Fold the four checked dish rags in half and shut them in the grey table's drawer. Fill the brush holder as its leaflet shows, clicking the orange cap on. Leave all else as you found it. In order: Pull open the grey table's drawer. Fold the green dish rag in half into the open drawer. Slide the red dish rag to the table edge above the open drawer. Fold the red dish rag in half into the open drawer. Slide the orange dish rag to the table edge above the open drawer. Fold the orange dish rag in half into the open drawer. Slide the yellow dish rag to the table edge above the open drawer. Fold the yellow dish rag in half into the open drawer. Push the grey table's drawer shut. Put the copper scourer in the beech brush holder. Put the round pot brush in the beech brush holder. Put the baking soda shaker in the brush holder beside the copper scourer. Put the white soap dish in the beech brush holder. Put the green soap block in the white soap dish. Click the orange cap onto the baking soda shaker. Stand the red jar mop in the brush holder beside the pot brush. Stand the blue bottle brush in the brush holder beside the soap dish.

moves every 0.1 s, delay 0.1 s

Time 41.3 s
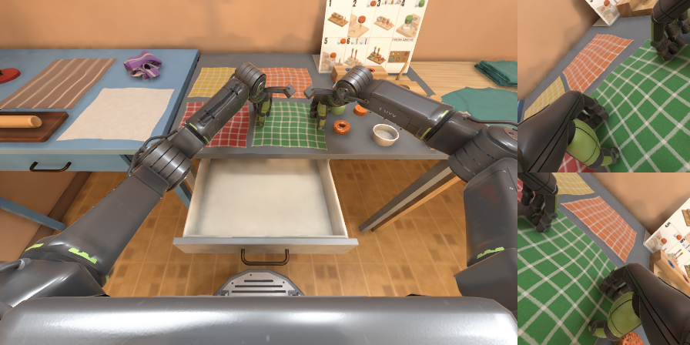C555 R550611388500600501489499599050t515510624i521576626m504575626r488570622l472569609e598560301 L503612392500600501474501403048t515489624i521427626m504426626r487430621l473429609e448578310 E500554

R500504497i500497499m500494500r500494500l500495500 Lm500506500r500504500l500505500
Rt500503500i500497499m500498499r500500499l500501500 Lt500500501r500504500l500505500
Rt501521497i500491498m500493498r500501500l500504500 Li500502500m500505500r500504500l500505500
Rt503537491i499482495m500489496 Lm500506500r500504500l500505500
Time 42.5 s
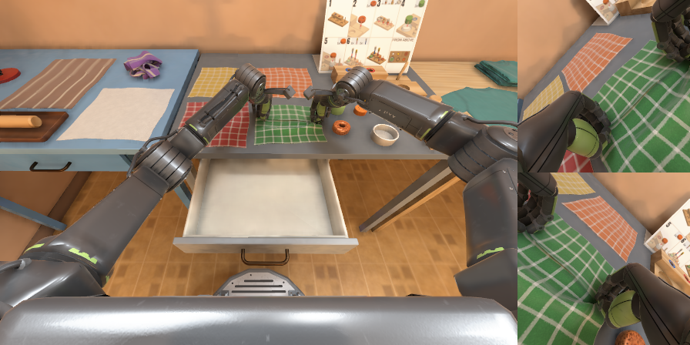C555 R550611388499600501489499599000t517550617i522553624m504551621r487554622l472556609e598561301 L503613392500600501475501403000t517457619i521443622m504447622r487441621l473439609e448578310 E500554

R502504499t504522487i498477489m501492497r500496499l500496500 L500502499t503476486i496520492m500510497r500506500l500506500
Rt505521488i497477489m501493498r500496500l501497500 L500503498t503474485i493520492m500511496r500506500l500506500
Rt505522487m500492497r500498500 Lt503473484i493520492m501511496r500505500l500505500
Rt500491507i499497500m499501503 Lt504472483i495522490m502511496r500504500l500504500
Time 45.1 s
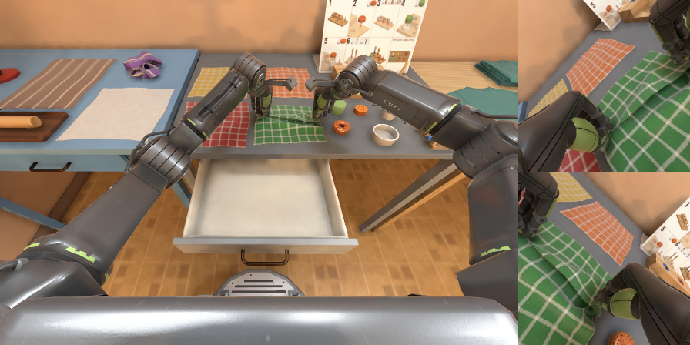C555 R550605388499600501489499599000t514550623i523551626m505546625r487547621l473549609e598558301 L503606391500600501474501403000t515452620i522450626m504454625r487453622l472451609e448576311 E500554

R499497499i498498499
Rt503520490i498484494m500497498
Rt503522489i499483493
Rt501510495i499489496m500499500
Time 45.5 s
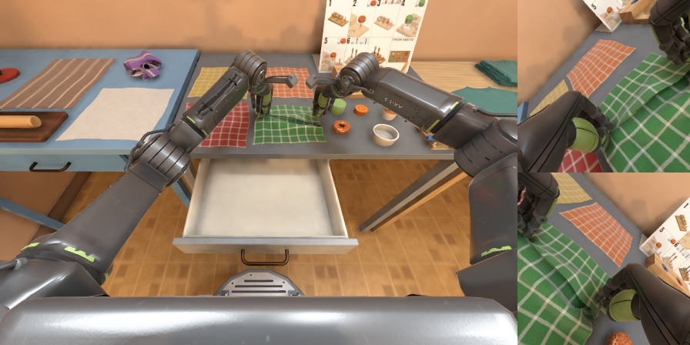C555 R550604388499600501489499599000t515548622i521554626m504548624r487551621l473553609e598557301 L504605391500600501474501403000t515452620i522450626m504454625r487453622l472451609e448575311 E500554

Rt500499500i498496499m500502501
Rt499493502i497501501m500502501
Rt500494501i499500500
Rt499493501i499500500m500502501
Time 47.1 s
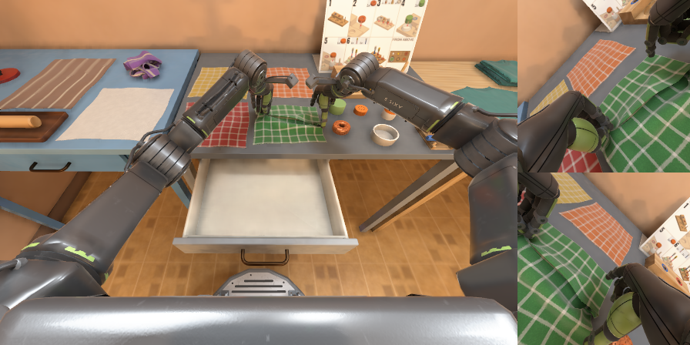C555 R550604388499600501489499599072t513488623i517606623m505543577r490540567l479539561e598557301 L504605391500600501474501403000t515452620i522450626m504454625r487453622l472451609e448575311 E500554

Rt501508501i499492502
R498500499t501514502i499481503
R497502499t501515502i499483502
R497503499500500499500i499488500
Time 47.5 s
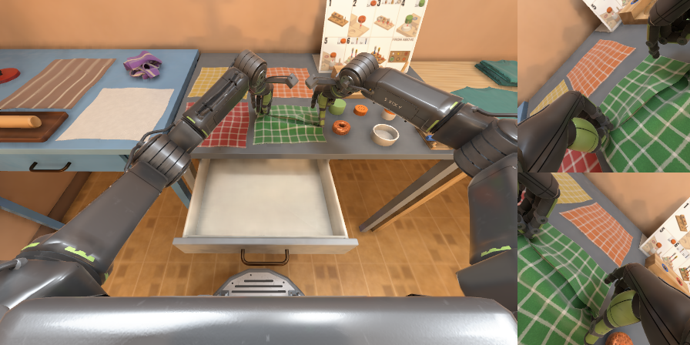C555 R549604388499600501489499599057t514496624i516592626m506544575r490540566l479539560e598557301 L504605391500600501474501403000t515452620i522450626m504454625r487453622l472451609e448575311 E500554

R497503499i500491499
R496503498i500490499
R496503498t500502498i500488500
R497501499499500500500t500509499i500489500
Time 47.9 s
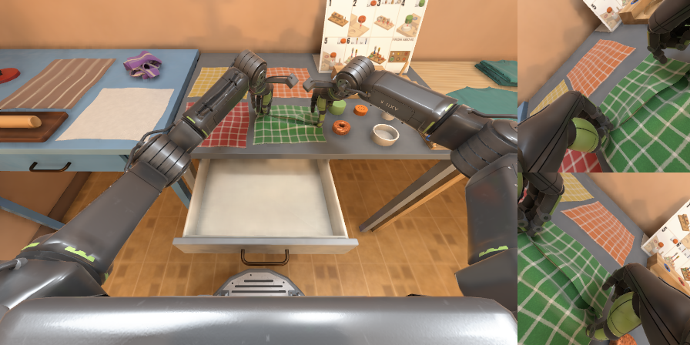C555 R548606388500600501489499599043t515504625i515579625m506544575r490540566l479539560e597558301 L504605391500600501474501403000t515452620i522450626m504454625r487453622l472451609e448575311 E500554

Rt500511500i500496500
Rt500512500i500496500
Rt500511500
Rt500502500i500499500
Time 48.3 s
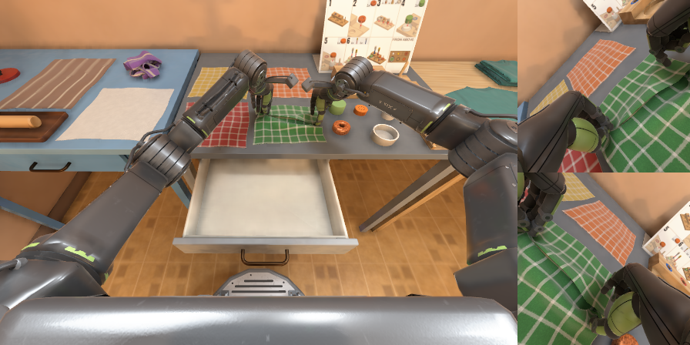C555 R548606388500600500489500599026t515517624i515571625m506544574r490540566l479539560e597558302 L504605391500600501474501403000t515452620i522450626m504454625r487453622l472451609e448575311 E500554

Rt501508499i501488498m500500499r500500499l500500499
Rt500502500i499499500m501500500r500499500
Rt500504500r500500501
Rm500500501r500500501
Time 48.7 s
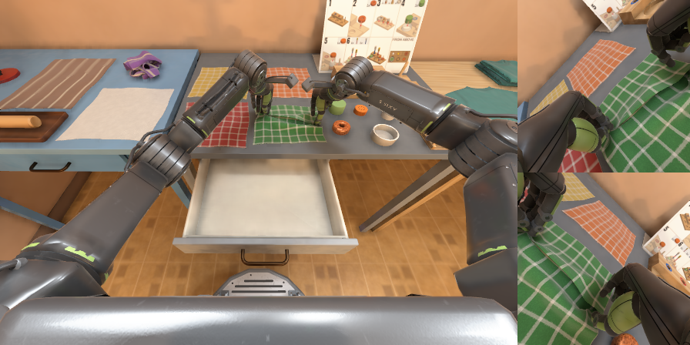C555 R548606388500600500489500599017t515523624i515566625m506543574r490540566l478539559e597558302 L504605391500600501474501403000t515452620i522450626m504454625r487453622l472451609e448575311 E500554

hold
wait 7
R499500499
R499501499
R499502498
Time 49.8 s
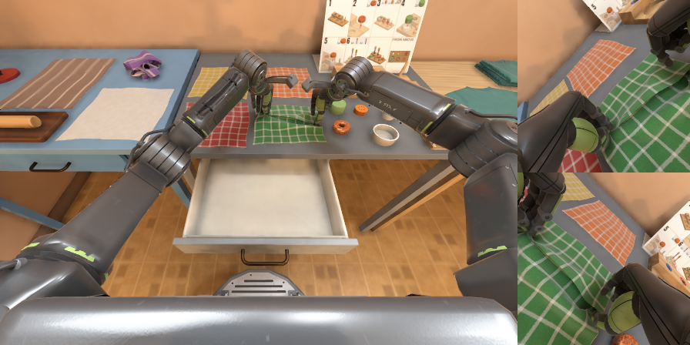C555 R548606388500600500489500599017t515524624i515569625m506544575r490540566l478539559e597558302 L504605391500600501474501403000t515452620i522450626m504454625r487453622l472451609e448575311 E500554

R499502498
R500503499
R499502499
R499502499
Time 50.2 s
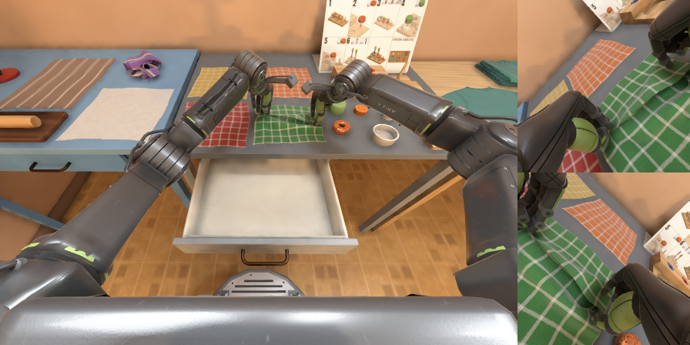C555 R548608388500600500489500599017t515524624i515569625m506544575r490540566l478539559e597559302 L504605391500600501474501403000t515452620i522450626m504454625r487453622l472451609e448575311 E500554

R499502499
R499503499
R499502499
R499502499
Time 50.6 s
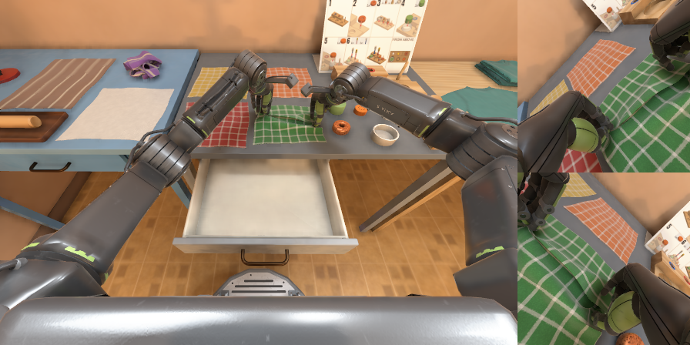C555 R548610388500600500489500599017t515524624i515569625m506544575r490540566l478539559e597560302 L504605391500600501474501403000t515452620i522450626m504454625r487453622l472451609e448575311 E500554

R499503499
R499503499
R499503499
hold
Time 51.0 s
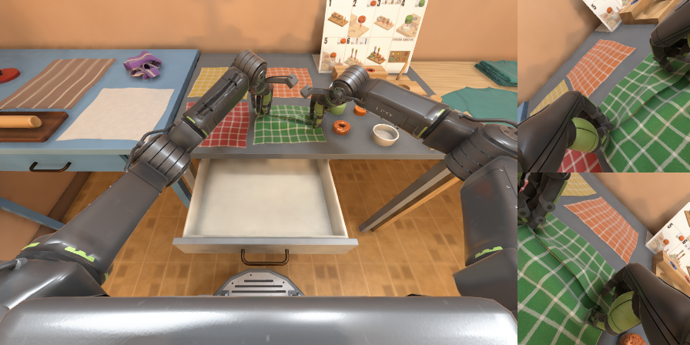C555 R548611388500600500489500599018t515524624i515569625m506544575r490540566l478539559e596560302 L504605391500600501474501403000t515452620i522450626m504454625r487453622l472451609e448575311 E500554

R500504499
L499499500
Rt500501500
hold
Ri500501500
Rt500502500
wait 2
Rt500505500i500496500
hold
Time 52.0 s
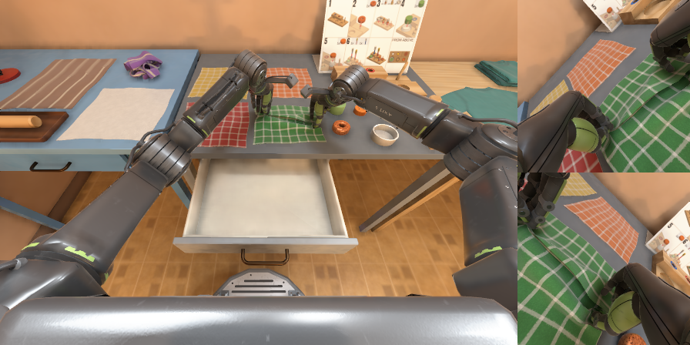C555 R550613387499600500490500599018t515524624i515569625m506544575r490540566l478539559e597562301 L505606391500600501474501403000t515452620i522450626m504454625r487453622l472451609e450577311 E500554

Rt500502500i500495500
Rt500501500i500495500
R500503499i500495500
Ri501494500
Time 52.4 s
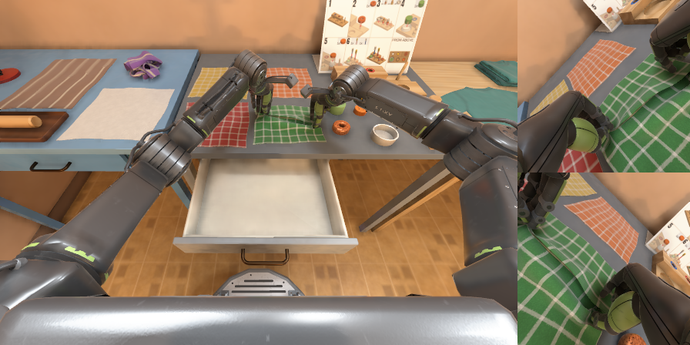C555 R550612387499600500490500599016t515524625i515564626m506543575r490540566l478539559e597562301 L505607391500600501474501403000t515452620i522450626m504454625r487453622l472451609e450577311 E500554

Rt500501500i501493500
R500504497i501493500
R499504497500500499500i501491499
Ri501490499
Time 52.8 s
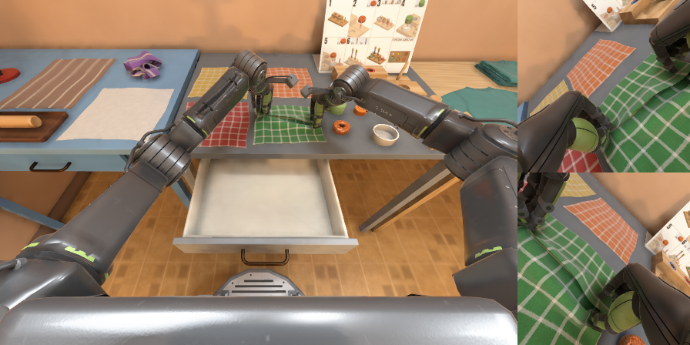C555 R548610389499600501489499599014t515523625i515562627m506543575r490540566l478539559e596560302 L504605392500600501474501403000t515452620i522450626m504454625r487453622l472451609e449575311 E500554

Ri501489498
Ri502488497
Rt501509498i502488496m500500499
R500504498t503525492i505477489m500500497r500500497l501500498
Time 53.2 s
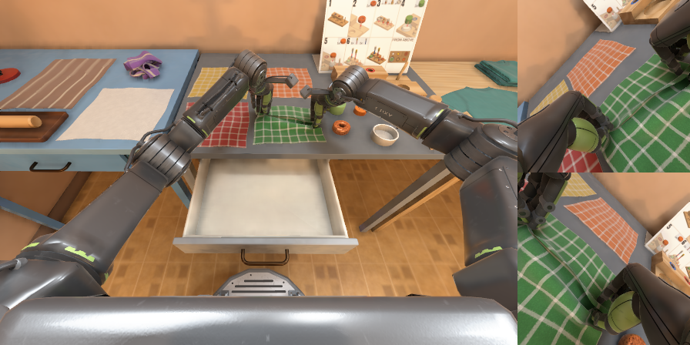C555 R548611388500600501489499599007t514525624i517550625m506543575r490540566l478539559e596560302 L504605392500600501474501403000t515452620i522450626m504454625r487453622l472451609e449575311 E500554

Rt505539483i507467479
Rt506542479i508468476m500500497r500500497l501500497
Rt506542479i508467475m500500497r500500497
Rt506543478m500500497r500500497l500500498
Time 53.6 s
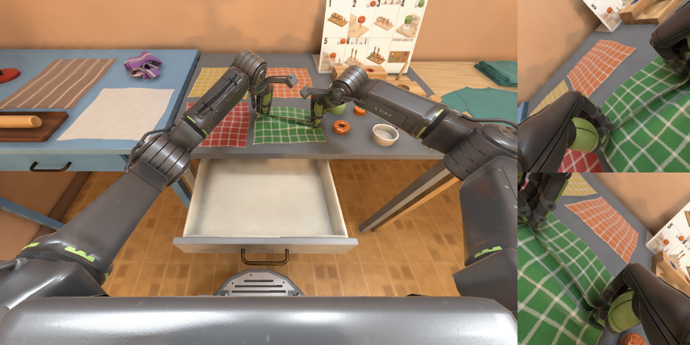C555 R549613387500600500490500599000t515529624i518542622m506544571r490540563l479539557e597562301 L505607391500600501474501403000t515452620i522450626m504454625r487453622l472451609e450577311 E500554

R500504499t506544478i508466474m500500497r500500497l500500498
Rt507546477i509465472m500500497r500500497l500500498
Rt507546476m500500497l500501498
Rt507547476m500500497r500501497l500501498
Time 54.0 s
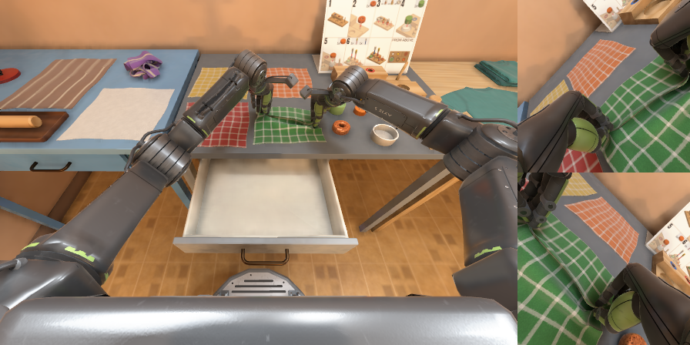C555 R549613387500600500490500599000t514530624i518543623m506544567r491540559l479540554e597562301 L505606391500600501474501403000t515452620i522450626m504454625r487453622l472451609e450577311 E500554

Rm500500497l500501498
Rm500501498
R501503499m500501498r499501499l500501499
hold
Rr499502499
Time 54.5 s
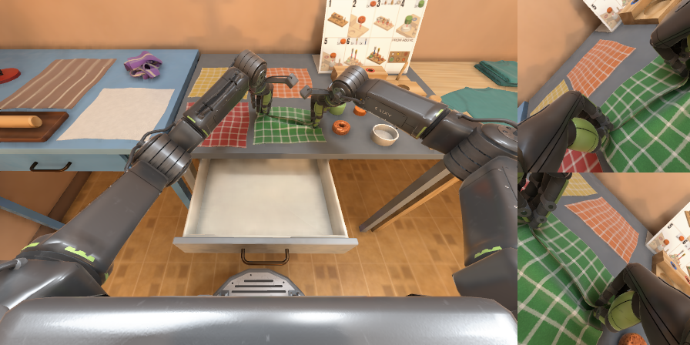C555 R549613387500600500490500599000t514531624i518543623m506545563r490541557l478541551e597562301 L505607391500600501474501403000t515452620i522450626m504454625r487453622l472451609e450577311 E500554

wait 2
R501500499 L499498499
R501495499 L499496499
R501489500i509464471 L499494499
R500483499t507546475 L499492498
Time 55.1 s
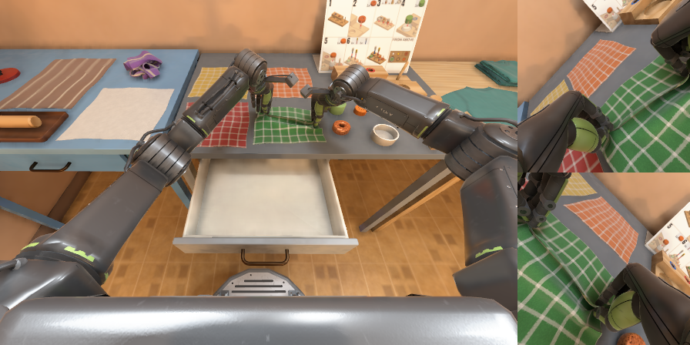C555 R548610388500600500489500599000t514531624i518544623m506545563r490543556l478542551e596560302 L504604392500600501474501403000t515452620i522450626m504454625r487453622l472451609e449575311 E500554

R499479498 L498489496499499500500
R499478498 L497488496
R499479498 L498487497
R498478498 L498487497
